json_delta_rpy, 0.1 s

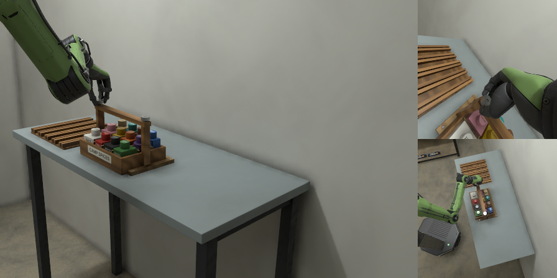R 479 -392 179, -5 -14 -99, 82 -57 4, 23, tips 15 25 125, 24 62 125, 6 63 125, -10 40 66. Base. Camera -1087 -492 557, 93 -18 -32, -17 -98 4

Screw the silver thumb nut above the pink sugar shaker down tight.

{"arm": {"position": {"x": 0.0, "y": -1.4, "z": 0.5}, "rotation": {"roll": 3.7, "pitch": -2.4, "yaw": -8.7}, "grip": 0.07, "thumb": {"thumb_x": -0.6, "thumb_y": -4.1, "thumb_z": 0.9}, "middle": {"middle_x": 0.0, "middle_y": 2.2, "middle_z": 0.6}}}
